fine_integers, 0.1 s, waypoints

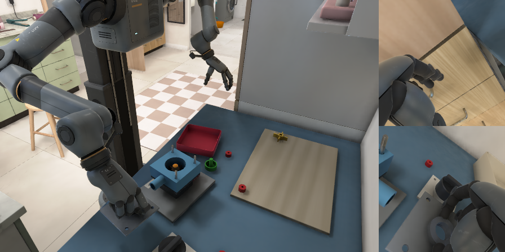R 427 -566 73, 0 1 -100, 97 -25 0, 20, tips 17 21 108, 26 71 109, 6 45 63, -13 42 57. L 345 235 47, 1 0 -100, -100 0 -1, 96, tips 17 13 122, 29 -106 123, 6 -107 125, -18 -107 121. Camera 728 -861 580, -36 75 -56, 90 44 1
42732,-56625,7317,-24760,-19249,-124,2044,1677,2089,10759,2613,7064,10922,560,4501,6334,-1349,4227,5716,34469,23533,4685,-22196,22186,-75,9600,1685,1263,12196,2906,-10598,12349,560,-10690,12459,-1799,-10703,12099

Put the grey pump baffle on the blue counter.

42661,-57244,2979,-24710,-19408,24,600,1809,2981,10516,2513,6037,10526,560,4503,6325,-1333,4191,5745,34461,23571,4698,-22163,22222,-70,9600,1683,1260,12197,2905,-10594,12350,560,-10686,12460,-1800,-10704,12098
